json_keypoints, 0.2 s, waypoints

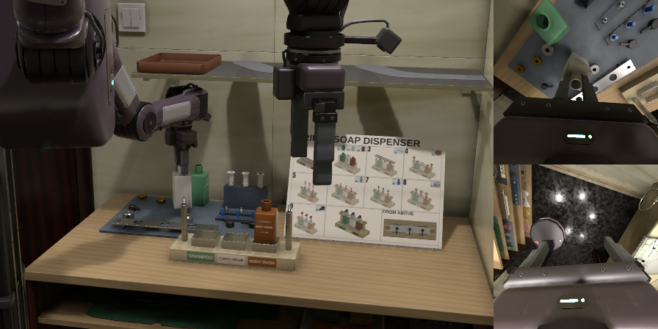R 390 -469 494, 0 0 -100, 0 -100 0, 110. L 294 684 150, 0 1 -100, 42 -91 -1, 23. Base. Camera 195 -1262 721, 14 95 -28, 99 -15 1
{"right": {"points": [390.7, -468.6, 613.6, 390.2, -403.6, 493.6, 390.4, -533.6, 493.5]}, "left": {"points": [293.7, 683.5, 270.3, 302.9, 664.9, 150.2, 284.9, 704.0, 150.5]}, "base": [0.0, 0.0, 0.000]}

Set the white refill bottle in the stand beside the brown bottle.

{"right": {"points": [390.6, -469.1, 613.4, 390.3, -403.9, 493.5, 390.4, -533.9, 493.3]}, "left": {"points": [302.5, 658.3, 274.9, 308.1, 640.3, 154.8, 297.3, 677.8, 155.0]}, "base": [0.1, 0.0, 0.000]}
